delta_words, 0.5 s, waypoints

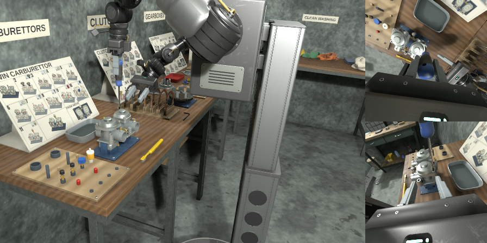R -174 420 1187, -33 42 -84, -93 0 37, 48. L -229 292 1128, -4 100 1, 10 0 100, 33. Base. Camera 1428, 3 40 92, 100 -6 0

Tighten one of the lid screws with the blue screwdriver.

R right 0 L right 2 up 2 near 3 ccw 64 close 33 B500500500
